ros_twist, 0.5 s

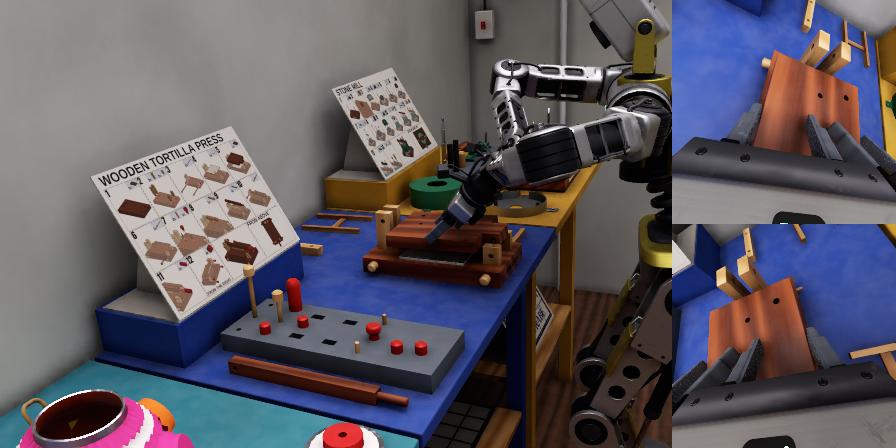R 435 85 112, 72 -2 -70, -17 -97 -15, 62. L 449 197 112, 69 -19 -70, -10 -98 17, 61. Base. Camera 95 1612 643, 36 -87 -33, -93 -35 -9

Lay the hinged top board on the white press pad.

right_twist: {linear: {x: 0.001, y: 0.000, z: -0.047}, angular: {x: 0.00, y: 0.00, z: 0.00}}
right_gripper: {position: 0.056}
left_twist: {linear: {x: 0.000, y: 0.000, z: -0.047}, angular: {x: 0.01, y: 0.00, z: 0.00}}
left_gripper: {position: 0.056}
cmd_vel: {linear: {x: 0.000, y: 0.000}, angular: {z: 0.000}}
